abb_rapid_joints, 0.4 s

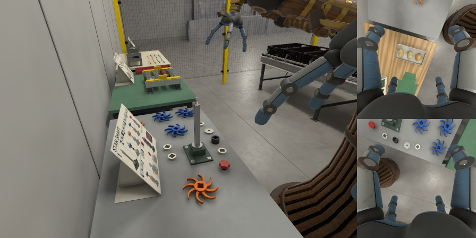R joints 69 93 -66 113 103 -94 135, 627 -332 487, 19 21 -96, 5 -98 -20, 195, tips 0 -110 179, 109 0 179, 0 109 179, -109 0 179. L joints -6 108 74 117 -105 -104 -27, 423 604 488, 18 -8 -98, -6 -100 7, 195, tips 0 110 179, 110 0 179, 0 -110 179, -110 0 179. Torso joints 325. Base. Camera 589 914 669, 24 -85 -48, -97 -25 -6
T_ROB_R: MoveAbsJ [68.7,93.1,-65.8,112.8,102.6,-94.3,135.1], vmax, fine, tool0;
T_ROB_R: g_MoveTo 195.4;
T_ROB_R: Set_thumb [0.0,-109.6,178.9];
T_ROB_R: Set_index [109.4,0.0,179.0];
T_ROB_R: Set_middle [0.0,109.4,179.0];
T_ROB_R: Set_ring [-109.4,0.0,179.0];
T_ROB_L: MoveAbsJ [-5.7,108.3,74.5,116.8,-105.3,-103.6,-26.6], vmax, fine, tool0;
T_ROB_L: g_MoveTo 195.4;
T_ROB_L: Set_thumb [0.0,109.8,178.8];
T_ROB_L: Set_index [109.9,0.0,178.8];
T_ROB_L: Set_middle [0.0,-109.9,178.8];
T_ROB_L: Set_ring [-109.9,0.0,178.8];
Set_torso [325.3];
Set_base [0.0,0.0,0.0];

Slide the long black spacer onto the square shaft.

T_ROB_R: MoveAbsJ [68.6,93.1,-65.8,112.8,102.6,-94.3,135.2], vmax, fine, tool0;
T_ROB_L: MoveAbsJ [-5.6,108.3,74.5,116.8,-105.3,-103.6,-26.7], vmax, fine, tool0;
Set_base [58.7,-101.8,11.6];
